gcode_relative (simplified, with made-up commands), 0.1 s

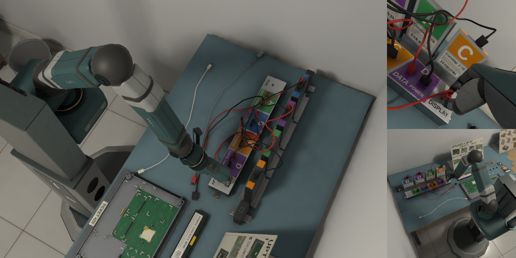R 111 -527 54, 3 -4 -100, 3 -100 4, 0, tips 16 36 123, 16 58 124, 6 43 73. Base. Camera -318 -781 1431, 36 28 -89, 49 -87 -7

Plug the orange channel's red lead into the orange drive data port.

M100 (thumb) 1.0 6.4 -2.9
M100 (index) 1.3 -6.1 -2.9
M100 (middle) 0.0 0.0 -1.2
